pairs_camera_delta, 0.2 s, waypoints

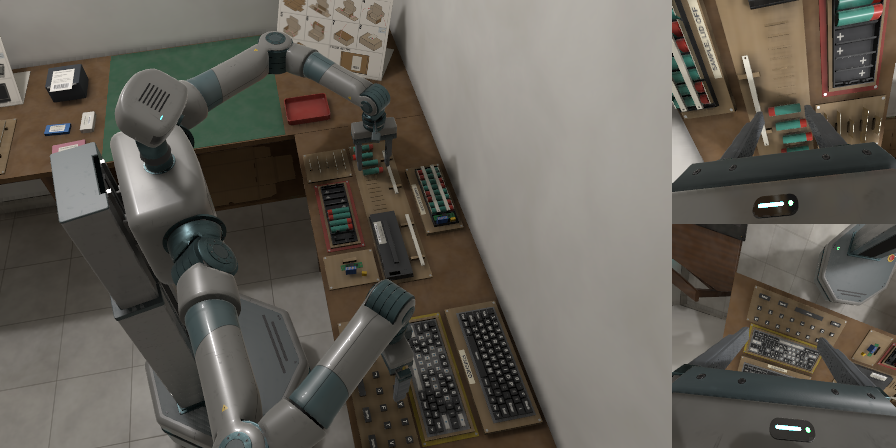R 102 294 1202, 3 60 80, -37 -73 57, 128. L 117 -190 1813, 4 60 80, -98 16 -7, 76. Base. Camera 2191, -4 -60 -80

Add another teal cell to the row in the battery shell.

R: position x=+0 y=+0 z=+0 rotation rx=+0.0 ry=+0.1 rz=-0.1 | L: position x=+0 y=+0 z=+0 rotation rx=+0.0 ry=+0.0 rz=-0.1 | base forward=+0 left=+0 turn_left=+0.0
